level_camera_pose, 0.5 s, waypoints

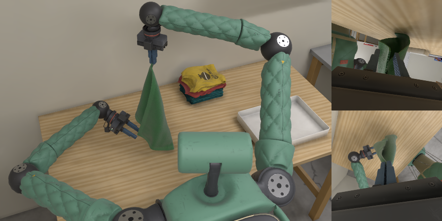R -58 881 1235, 0 100 0, 91 -1 -41, 2. L -150 1297 1221, 83 41 -37, 41 0 91, 34. Base. Camera 1389, 0 68 73, 100 1 0
R485720559500600500591499459002 L462824555583541463541500591034 B500500500

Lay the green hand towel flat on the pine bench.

R485720559500600500591499459000 L466826554584541464539500592034
